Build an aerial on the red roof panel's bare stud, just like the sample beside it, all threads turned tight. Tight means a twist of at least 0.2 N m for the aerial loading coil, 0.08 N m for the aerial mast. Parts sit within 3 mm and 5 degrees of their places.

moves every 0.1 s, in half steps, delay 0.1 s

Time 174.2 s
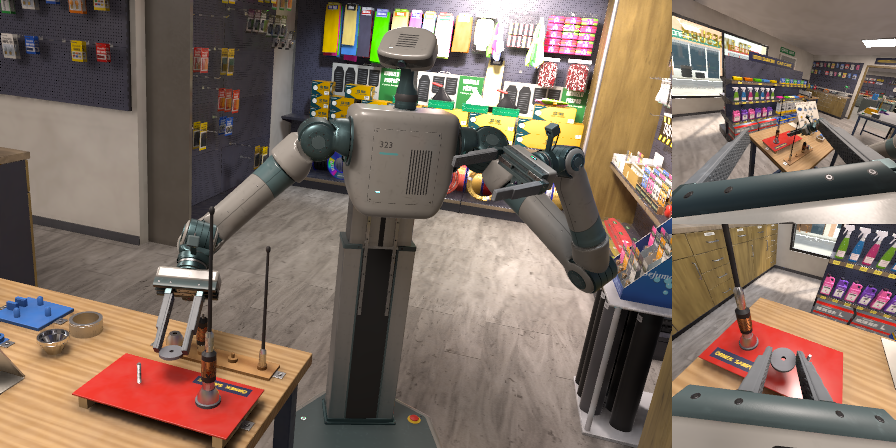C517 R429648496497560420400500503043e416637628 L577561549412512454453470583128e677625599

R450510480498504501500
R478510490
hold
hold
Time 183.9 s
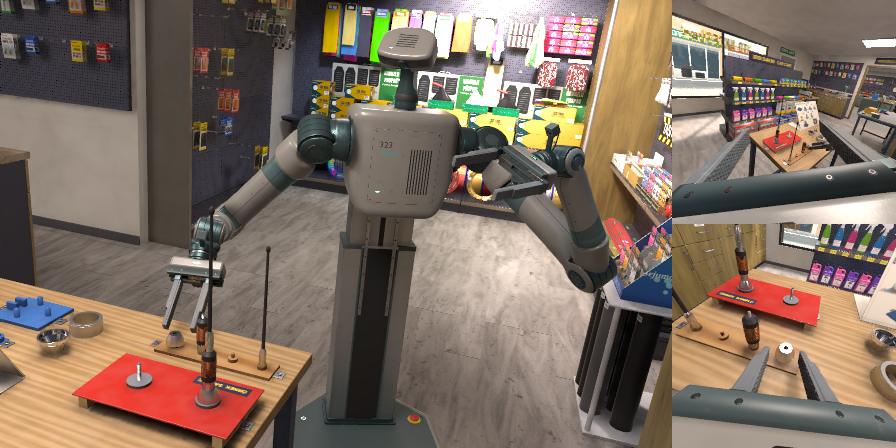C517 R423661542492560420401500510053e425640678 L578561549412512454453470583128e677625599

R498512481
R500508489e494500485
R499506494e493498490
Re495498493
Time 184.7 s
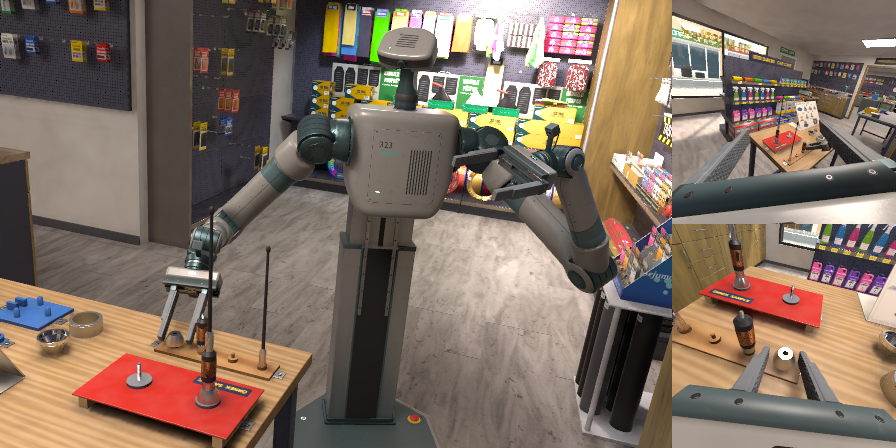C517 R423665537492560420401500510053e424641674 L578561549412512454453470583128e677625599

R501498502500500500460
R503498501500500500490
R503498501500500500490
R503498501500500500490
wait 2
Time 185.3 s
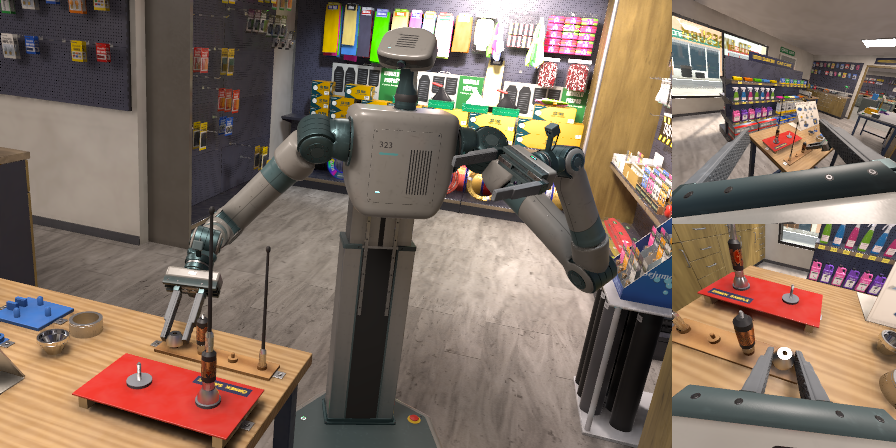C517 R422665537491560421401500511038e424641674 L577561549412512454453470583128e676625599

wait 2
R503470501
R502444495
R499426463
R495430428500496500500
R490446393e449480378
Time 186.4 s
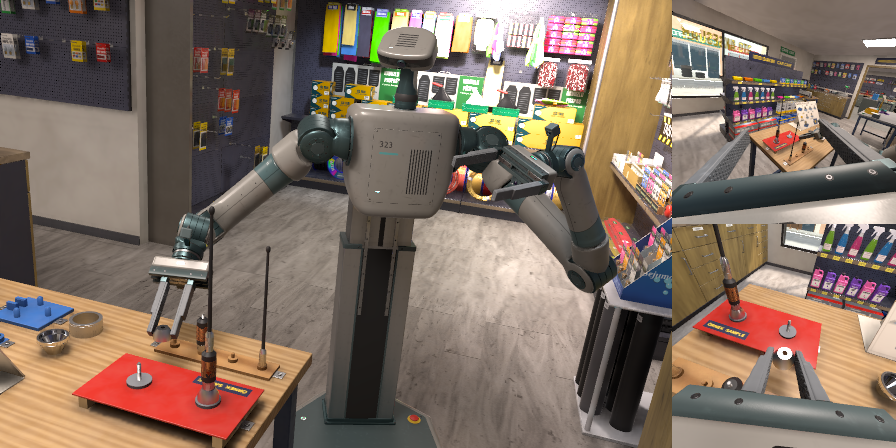C517 R421651515494561421400500508038e414637649 L577561548412512454453470583128e676625599

R490480388
R494496415
R496508447
R498512477
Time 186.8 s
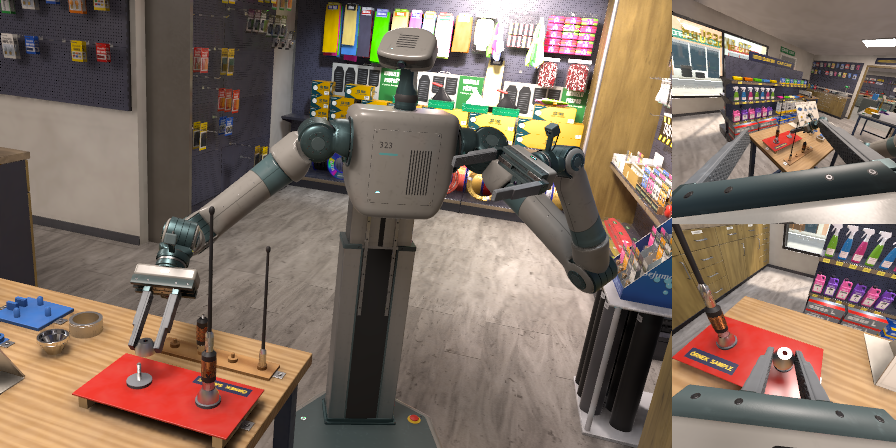C517 R419648495495561421400500507038e412634629 L577561549412512454453470583128e677625599

hold
hold
hold
hold
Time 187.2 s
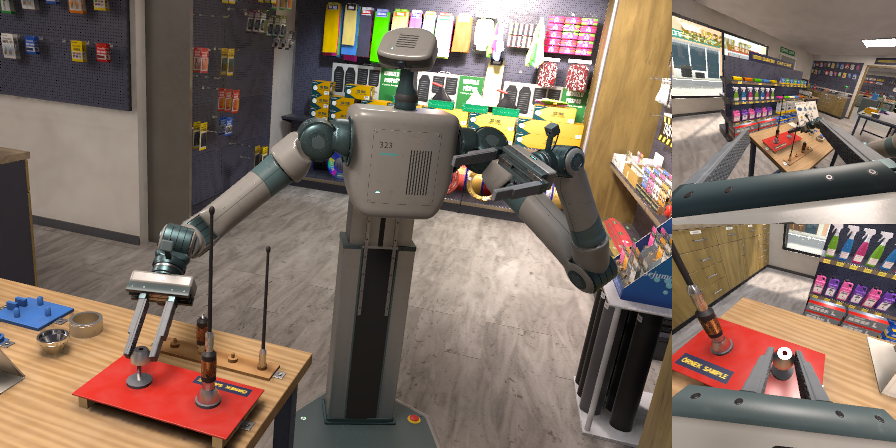C517 R418650492495560420400500506038e413634627 L577561549412512454453470583128e677625599

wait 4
R498498501
R495498498
hold
R497498499
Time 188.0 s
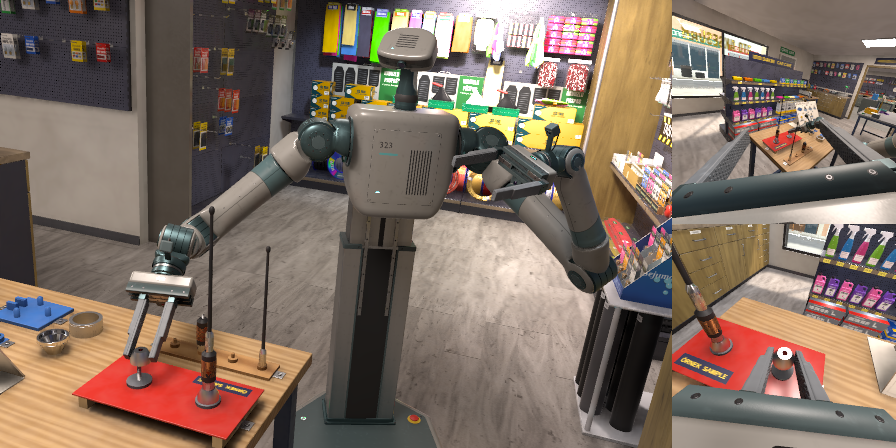C517 R418650492495560420400500506038e413634627 L577561549412512454453470583128e677625599

R501500502
hold
R501504502
R501508502
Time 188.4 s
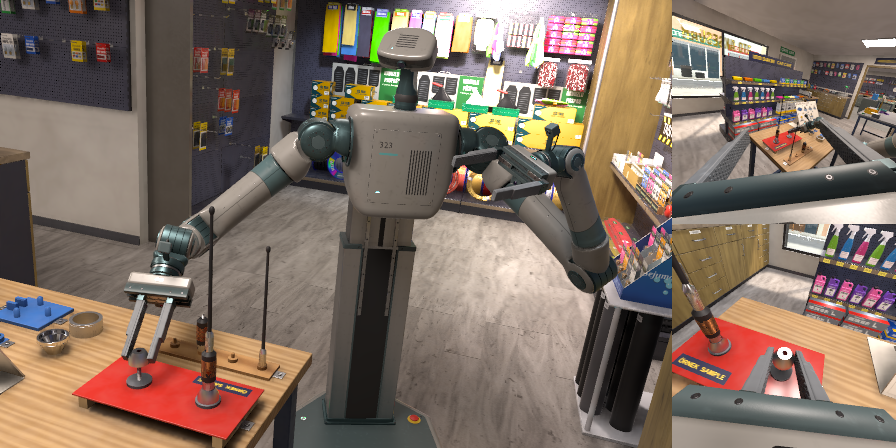C517 R418650491495560420400500506038e413634626 L577561549412512454453470583128e677625599

hold
hold
hold
hold
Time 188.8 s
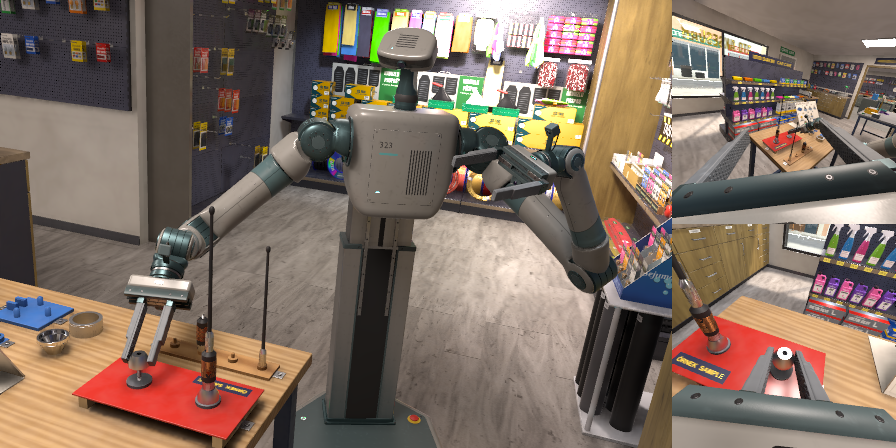C517 R418652491495560420400500506038e414635627 L577561549412512454453470583128e677625599

R503516503
R503534501
R502542504
R501534502
R502520504
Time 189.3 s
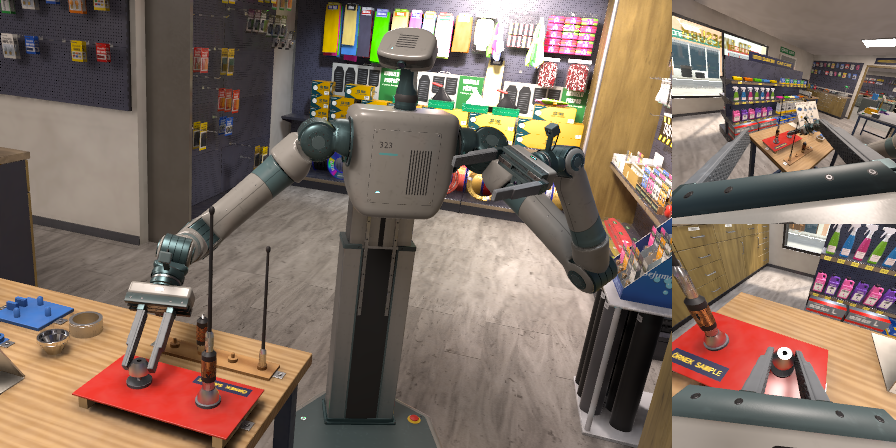C517 R418656491495560420400500506038e415637627 L577561549412512454453470583128e677625599

R501512502500500500513
hold
hold
R501498502
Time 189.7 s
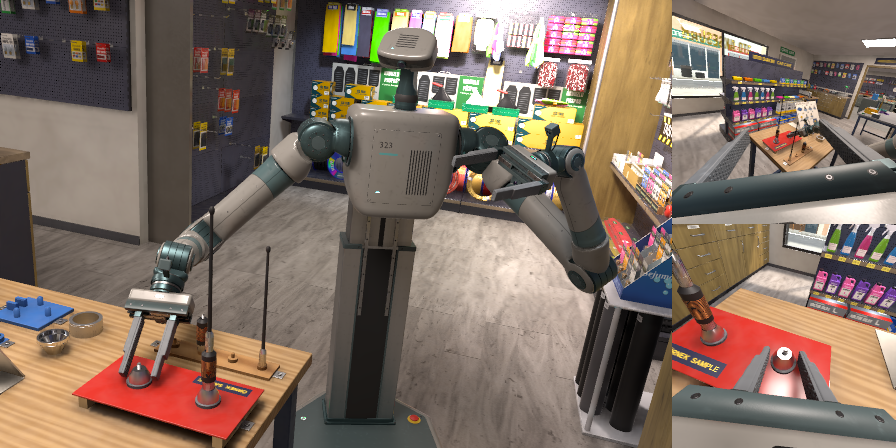C517 R418660491495560420400500506051e416638628 L577561549412512454453470583128e677625599

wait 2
R504474518
R506450533502496505500
R511434550510478524500
R519440557523460547497
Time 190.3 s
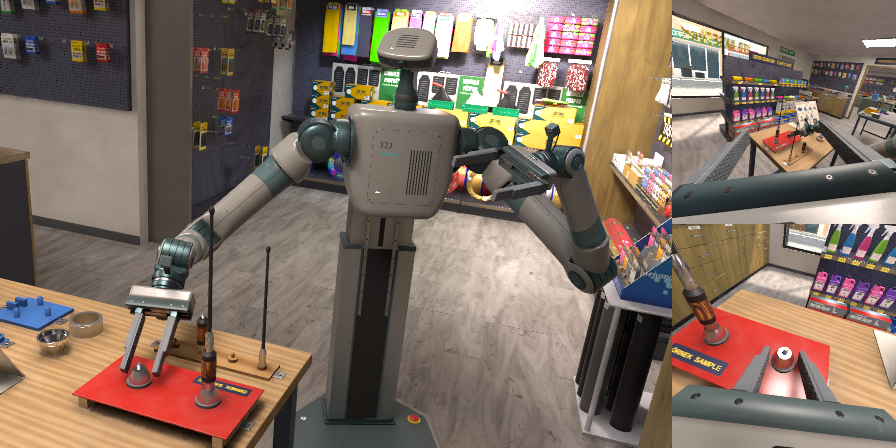C517 R418657493495560420400499506051e415637630 L577561549412512454453470583128e677625599

R525456557533440564500
R530474553538428571500
R529484551540420572500
R529488551541416569500
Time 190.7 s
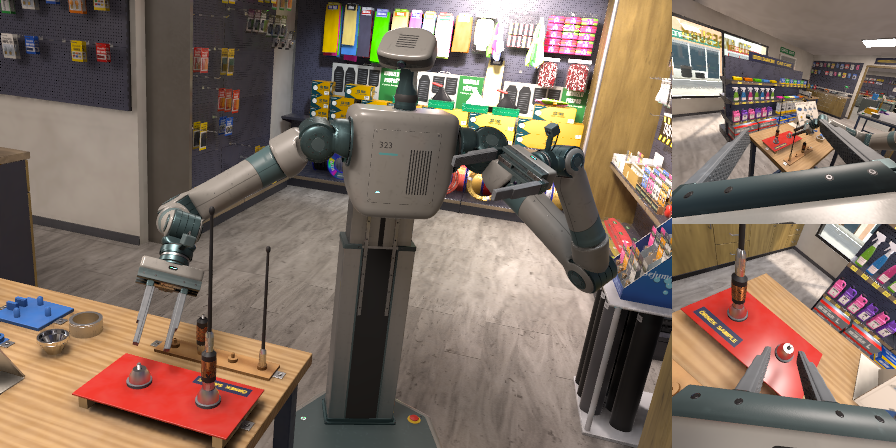C517 R421648502496570429408469475048e400617630 L577561549412512454453470583128e677625599

R529486551541412565500
R527486552540408561500
R527484552539406555500
R527484552539402549500
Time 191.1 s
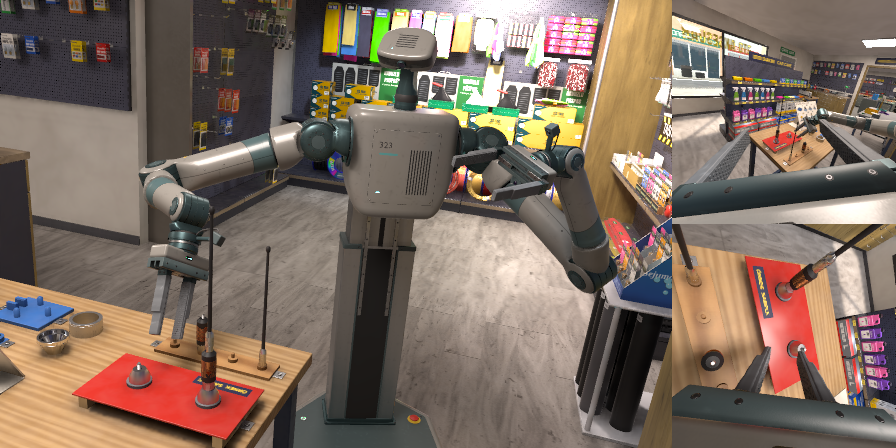C517 R426647510496584445451451428048e391594623 L577561549412512454453470583128e677625599

R529484551539400544500
R529484551539398540500
R529484551537396534500
R529482551536394528500
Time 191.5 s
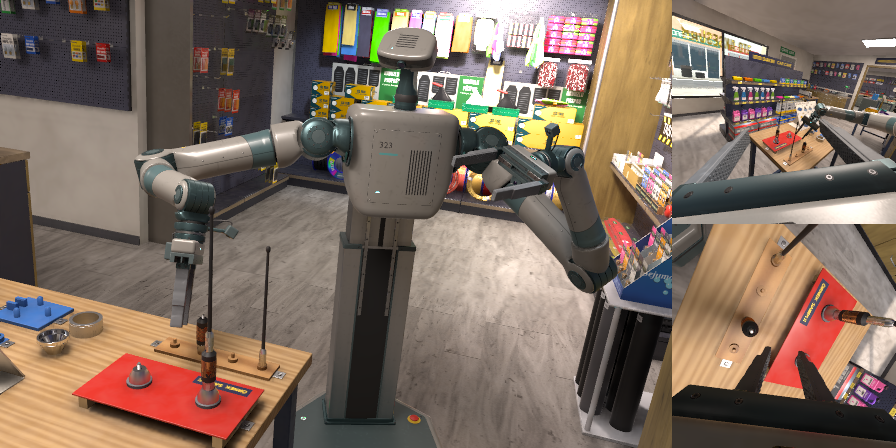C517 R431645519498593464514465407048e390587617 L577561549412512454453470583128e677625599

R529482551536392523500
R531482550536392517500
R529484546534396513500
R526488543532404508500
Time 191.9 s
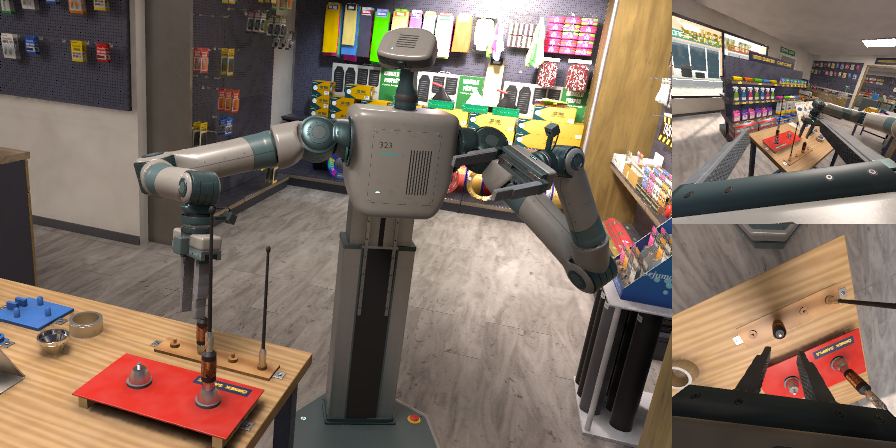C517 R435642527499599484571489431048e393588610 L577561549412512454453470583128e677625599

R519502533523430503500
R511514521513458501500
R505516511
hold
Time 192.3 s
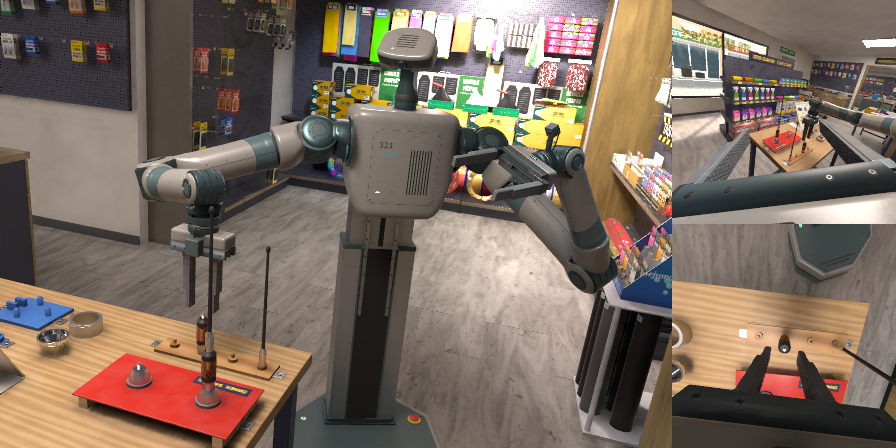C517 R439642533500600499595500469048e395590605 L577561549412512454453470583128e677625599

R502502504
hold
hold
hold
hold
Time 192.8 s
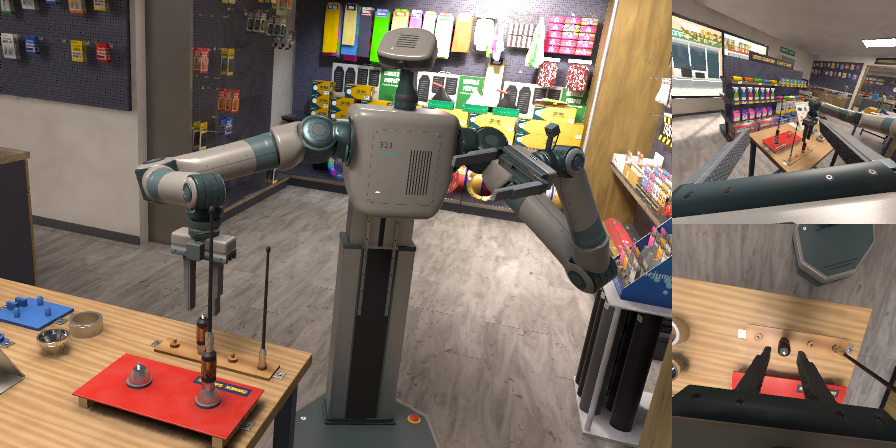C517 R439643533500600500596500471048e395590605 L577561549412512454453470583128e677625599

hold
R501526502
R501554502
R503574503
R503570503500500500500
R503556503e510530502
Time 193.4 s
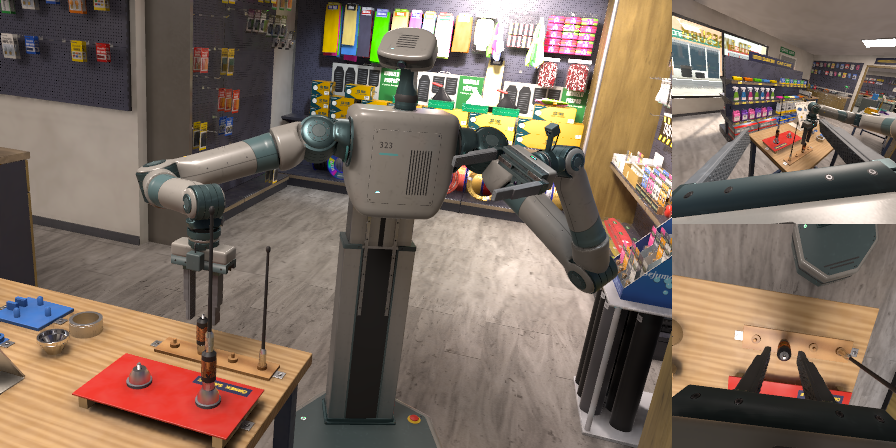C517 R439651533500600500596500471048e395592606 L577561549412512454453470583128e677625599

R502540504
R503522503
R501512502
R501504502
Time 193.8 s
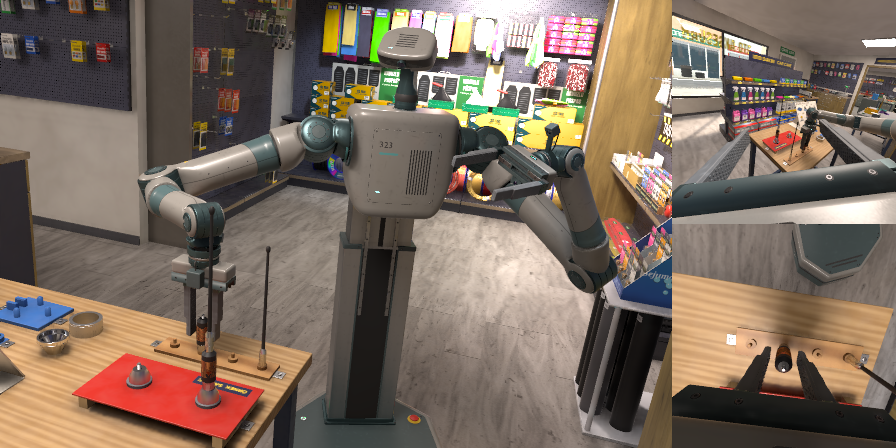C517 R439659533500600500596500471048e396596607 L577561549412512454453470583128e677625599

hold
hold
R502498504500500500460
R502498504500500500460
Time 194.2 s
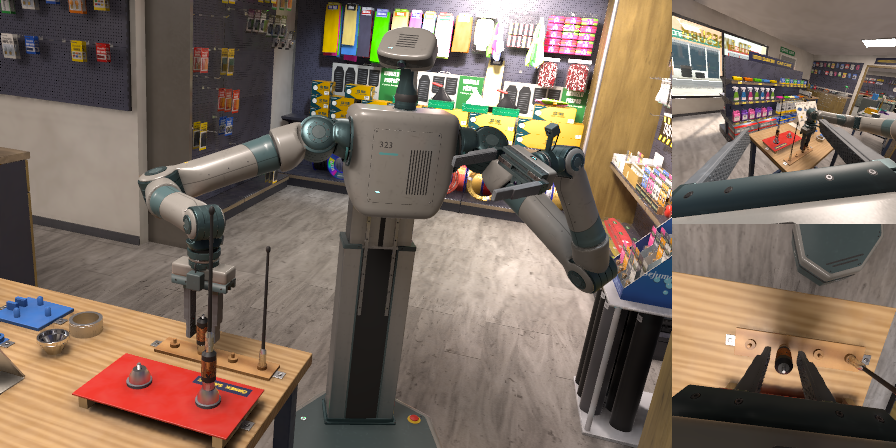C517 R439660533500600500596500471048e396596607 L577561549412512454453470583128e677625599

R501498502500500500460
R501498502500500500490
R501498502500500500490
R503498501500500500490
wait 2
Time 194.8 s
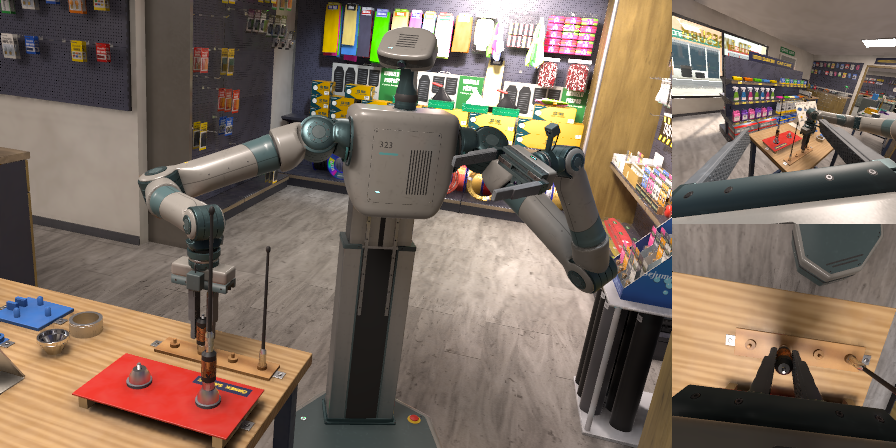C517 R439660533500600500596500471026e396596607 L577561549412512454453470583128e677625599

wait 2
R501470502
R498444496
R482426469
R466432436
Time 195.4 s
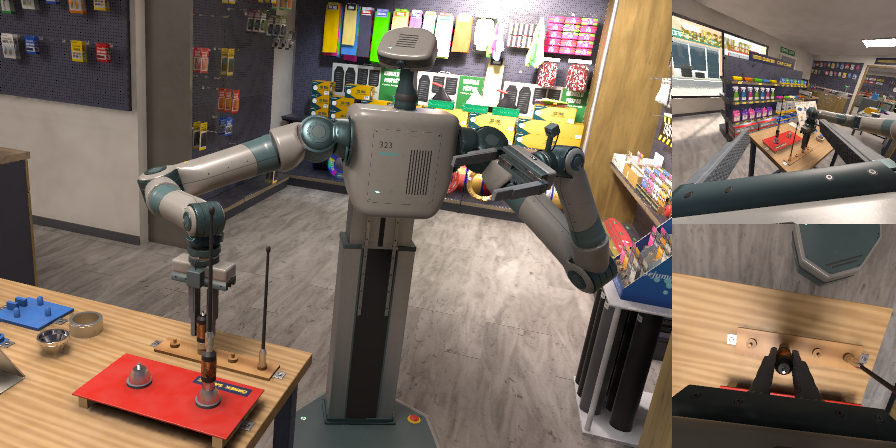C517 R439657533500600500596500471026e396595606 L577561549412512454453470583128e677625599

R450446406
R443458390e537494420
R438466383499500503500e543488414
R439468385e543474414
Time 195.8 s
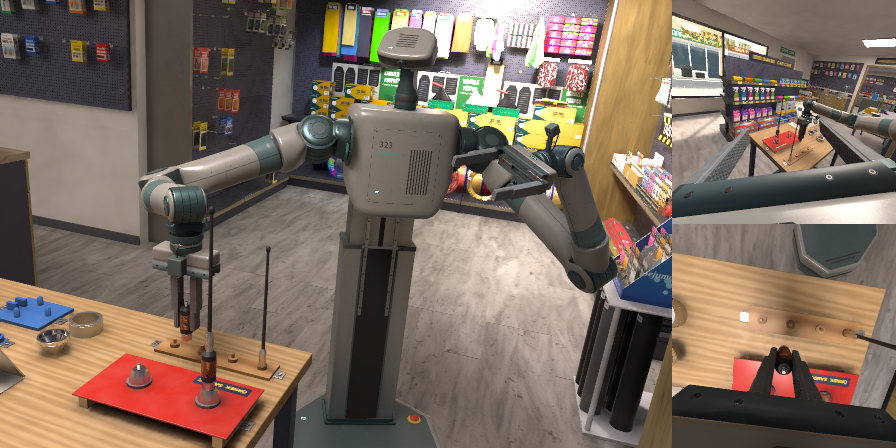C517 R432647519501600501596499471026e400595597 L577561549412512454453470583128e677625599

R440474389e546470415
R444482398e549474417
R457496423
R472508451
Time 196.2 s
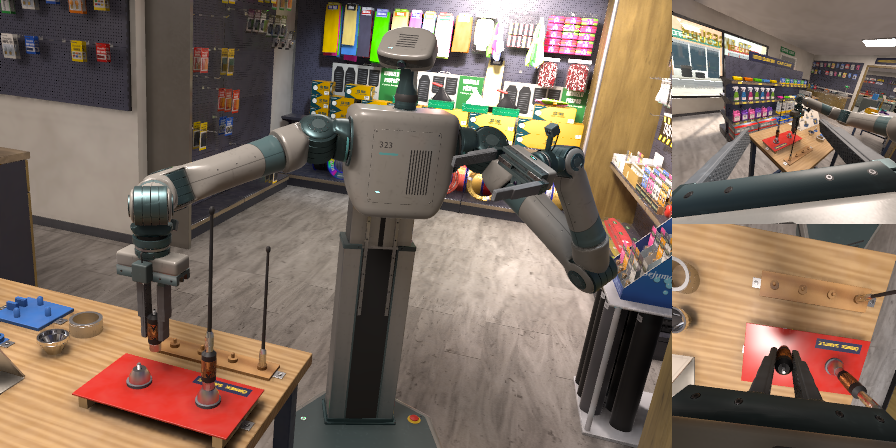C517 R422643500501600501596499471026e408590582 L577561549412512454453470583128e677625599

R487512480
R495506493
hold
hold
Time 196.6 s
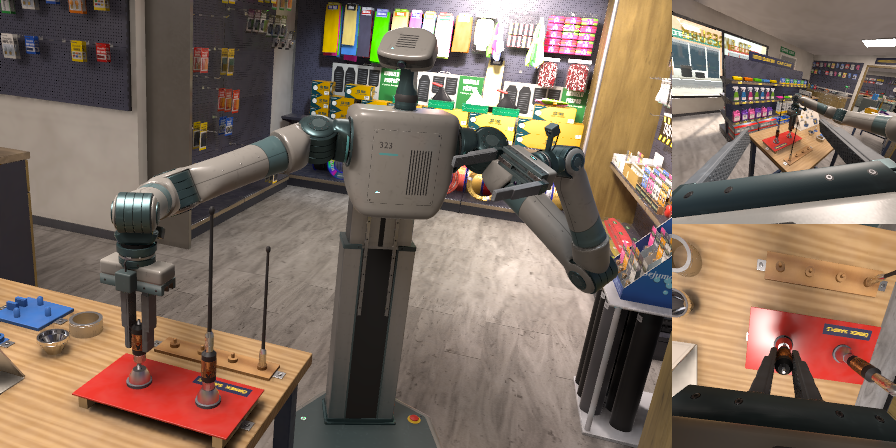C517 R418645493500600501596500471026e411590578 L577561549412512454453470583128e677625599

hold
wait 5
R504496505
hold
hold
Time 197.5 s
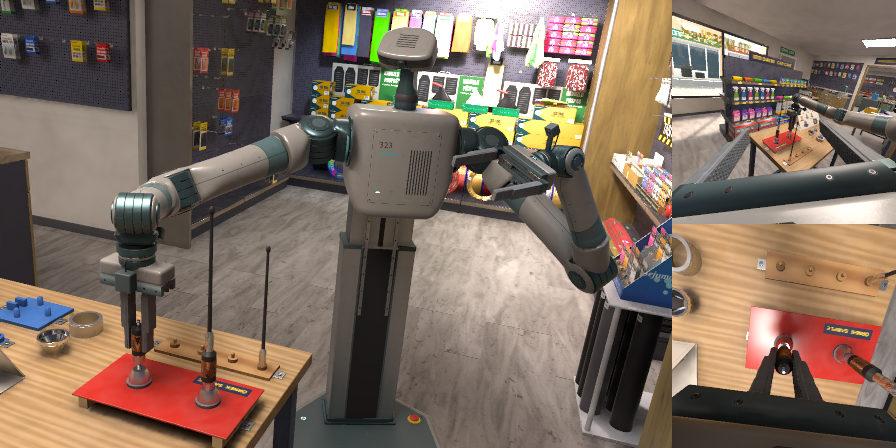C517 R418645493500600500596500471026e411590577 L577561549412512454453470583128e677625599

hold
R501496502
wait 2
R501496502
R499498503
hold
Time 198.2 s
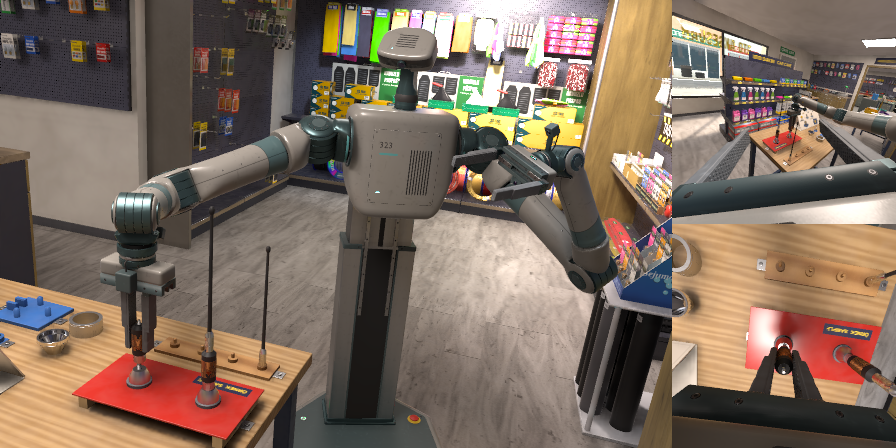C517 R418645493500600500596500471026e411590577 L577561549412512454453470583128e677625599

R499500503
R501500502
R501500502
R503504503
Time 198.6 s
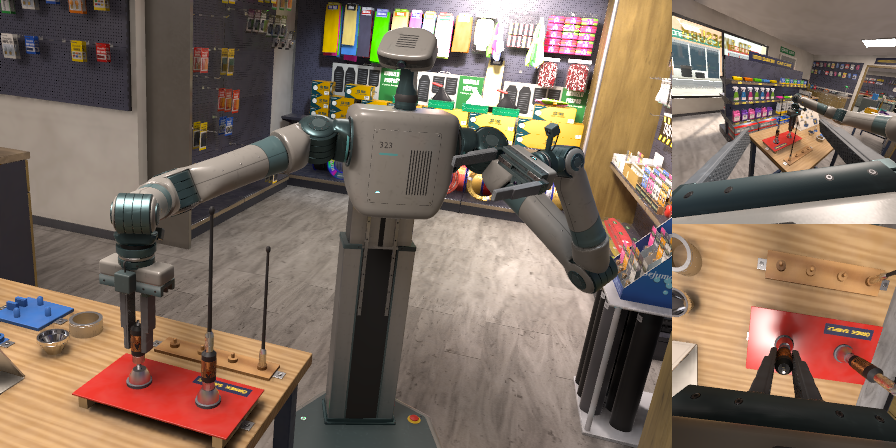C517 R417645493500600500596500471026e411590578 L577561549412512454453470583128e677625599

R502508504
hold
hold
hold
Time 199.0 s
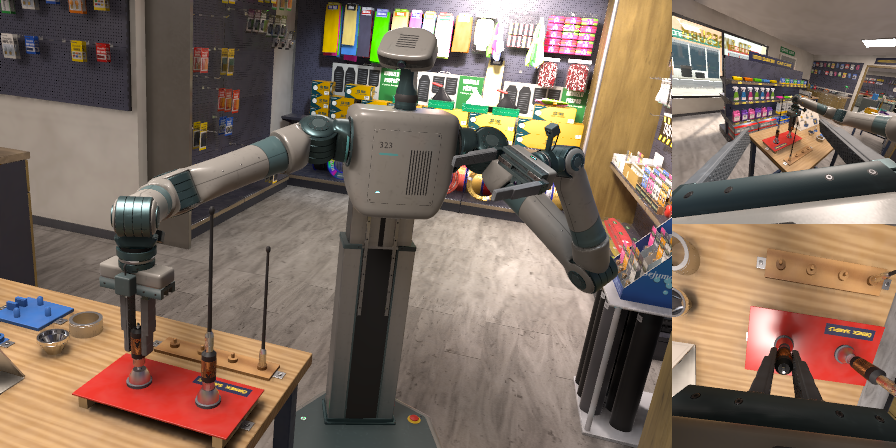C517 R418647493500600500596500471026e411590578 L577561549412512454453470583128e677625599

hold
R503500503
R503504503500508500500
R503504503500546500500
R502502504500592500500
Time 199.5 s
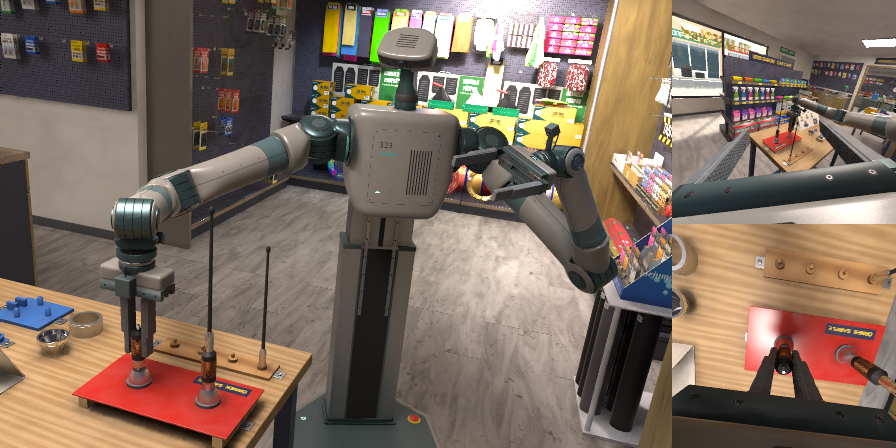C517 R418647493500600500595500469026e411591578 L577561549412512454453470583128e677625599

R502498504500624500500
R502498504500638500500
R502498504500640500500e516522491
R502498504500640500500
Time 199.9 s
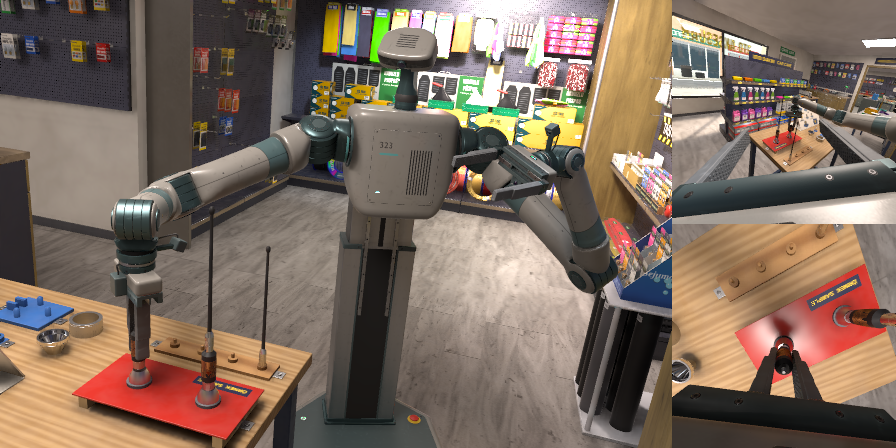C517 R418648493500600500552500414026e412592578 L577561549412512454453470583128e677625599

R502498505500640500500
R502498505500640500500
R502498505500640500500
R502498505500640500500e519524489
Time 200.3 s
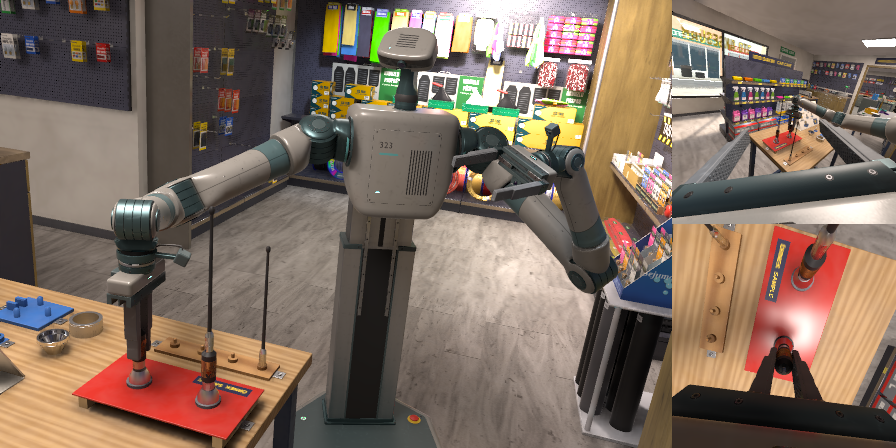C517 R418648493500600500472500404026e414595577 L577561548412512454453470583128e677625599

R502498505500642500500
R502498505500642500500
R503498507500642500500
R503498507500640500500e522526490
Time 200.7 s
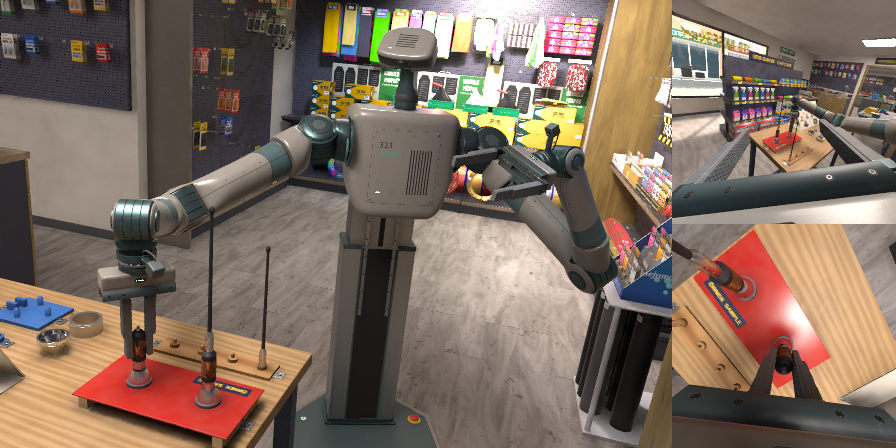C517 R418648493500600500410500457026e416599576 L577561549412512454453470583128e677625599

R503498507500640500500e526528489
R503498507500640500500e527528488
R503498507500640500500e527526488
R503498507500640500500e527526488
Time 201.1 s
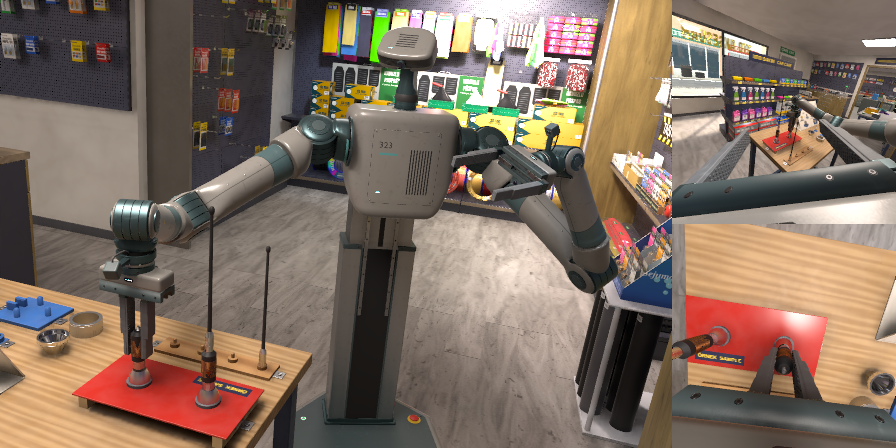C517 R417648493500600500408500538026e419603575 L577561548412512454453470583128e677625599

R505498507500640500500e531528486
R505498507500640500500e533528486
R505498507500640500500
R505498507500640500500e527518488
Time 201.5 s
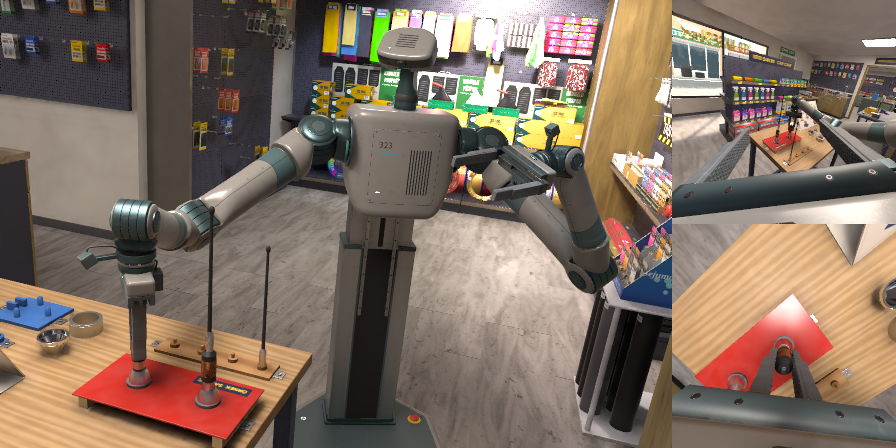C517 R417648493500600500467500594026e424608574 L577561549412512454453470583128e677625599

R505498507500640500500e518510490
R505498507500642500500e508504494
R505498507500640500500e505502496
R504498505500626500500e499496498
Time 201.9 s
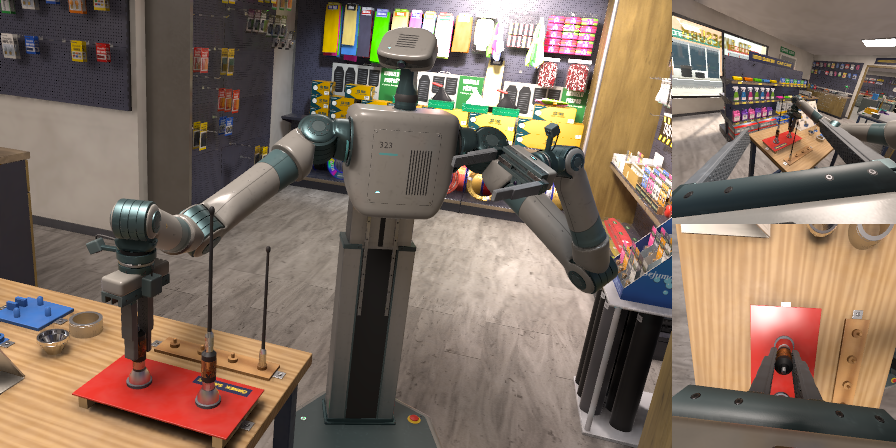C517 R417648493500600500548500588026e427610573 L577561549412512454453470583128e677625599

R504498505500548500500e471470508
R505498502500458500510e443438519
R504498505500390500509e433424523
R504498505500364500500
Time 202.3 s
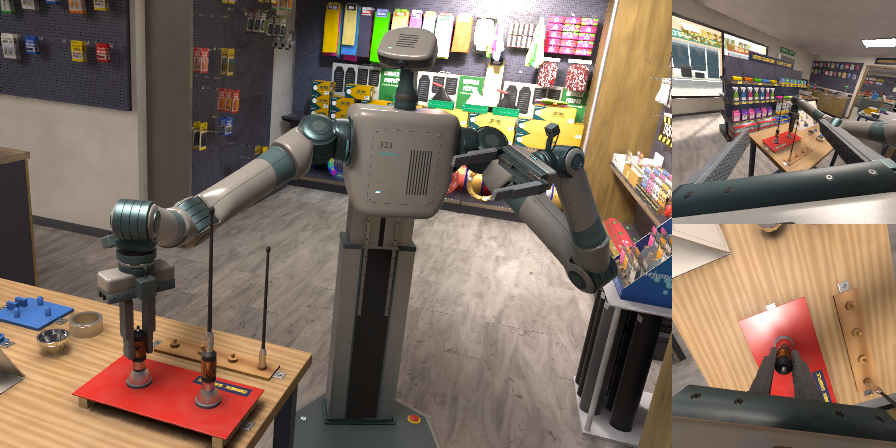C517 R418648493500600500564500576036e422606574 L577561549412512454453470583128e677625599

R502496504499358498500
R503498501499358498500
R501498502499358498500
R501496502499360498500
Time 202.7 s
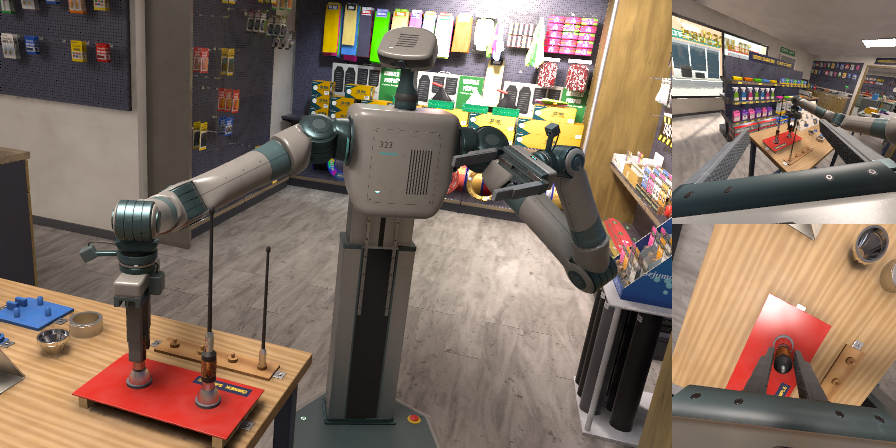C517 R418648493500600500487500599035e415598577 L577561549412512454453470583128e677625599

R502496504500360500500
R503496503500360500500
R503496503500360500500
R501496502499360498500
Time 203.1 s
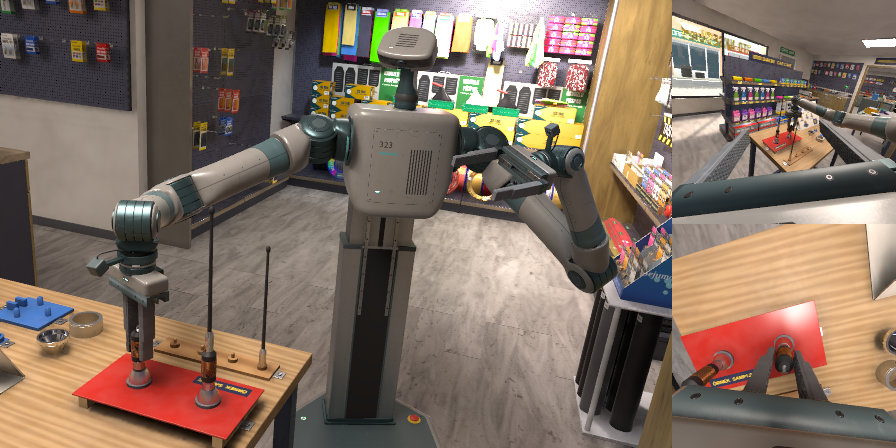C517 R418648493500600500418499557035e413594577 L577561549412512454453470583128e677625599

R501496502499360498500
R501496502499360498500
R502498504500360500500
R501496502500360500500
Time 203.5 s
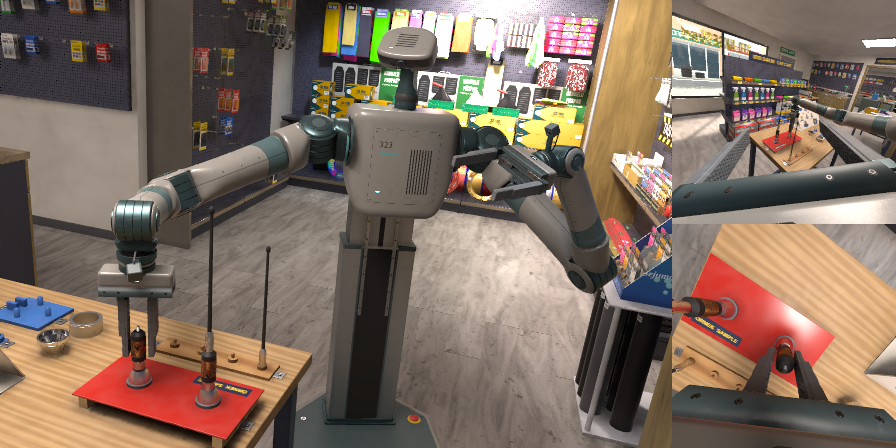C517 R418648493500600500403500477035e412591578 L577561549412512454453470583128e677625599

R502496504500360500500e500492496
R502498504499360498500
R503498503499358498500
R503496501499358498500
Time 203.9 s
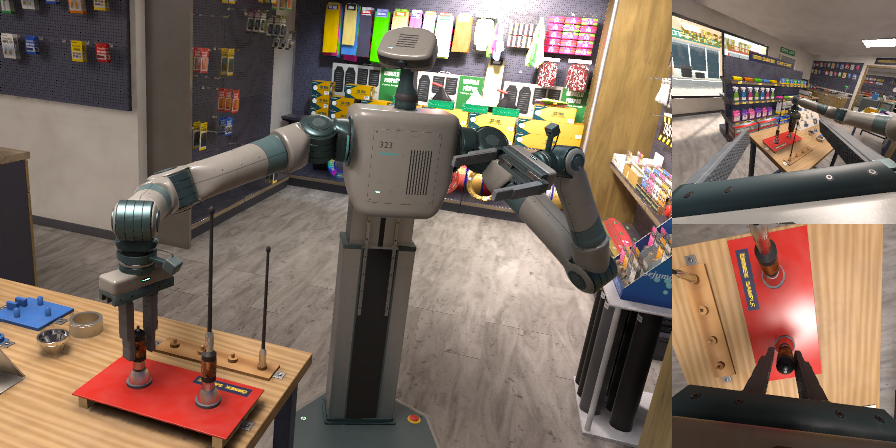C517 R418648493500600500452500412035e411589578 L577561549412512454453470583128e677625599

R503496501500360500500
R501498502500360500500
R502498504500360500500
R501496502500360500500
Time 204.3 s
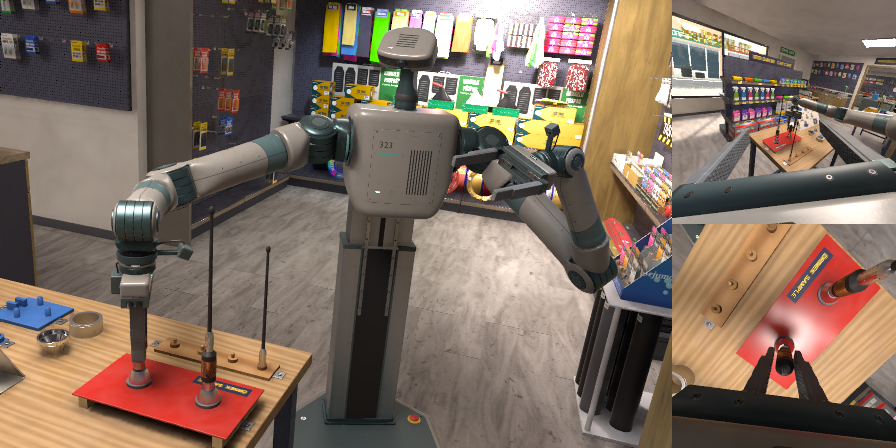C517 R418648493500600500533500406035e410587578 L577561549412512454453470583128e677625599

R501496502498360501500
R501496502500368500500
R502496504500406500500
R503496503500450500500
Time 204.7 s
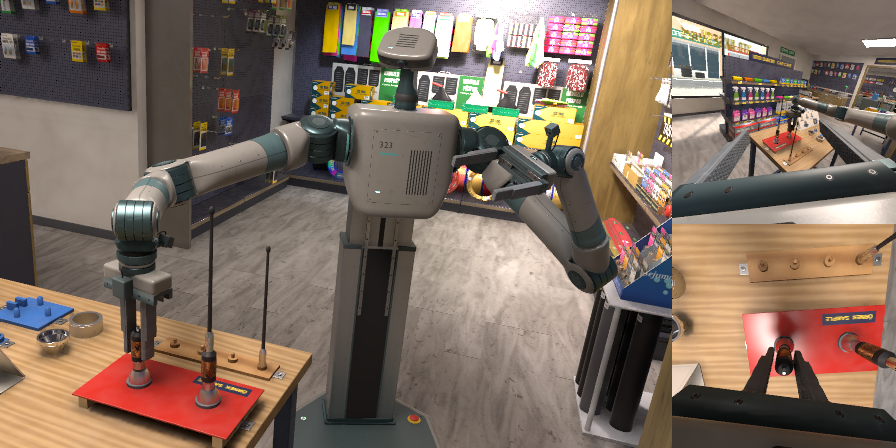C517 R418648493500600500591500459035e409585578 L577561549412512454453470583128e677625599

hold
hold
R501498502
R501498502500508500465
R501498502500548500500
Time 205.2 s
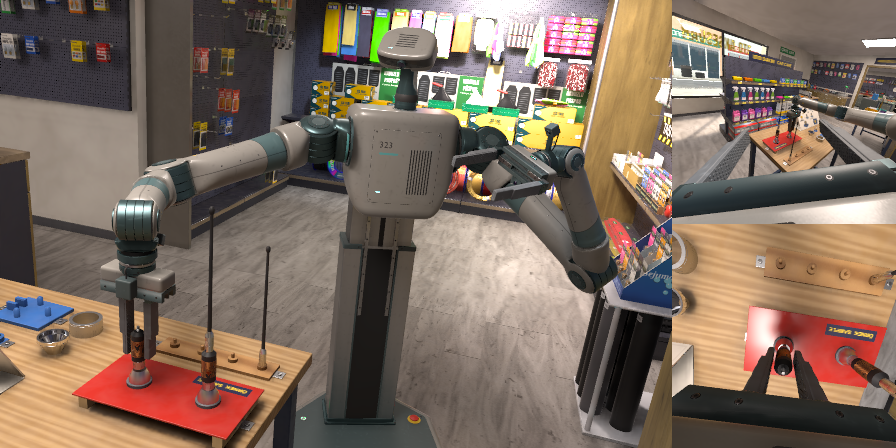C517 R418648493500600500596500472035e409584578 L577561549412512454453470583128e677625599

R502498504500592500500
R502498504500624500500
R502498504500636500500e508516494
R502498504500640500500
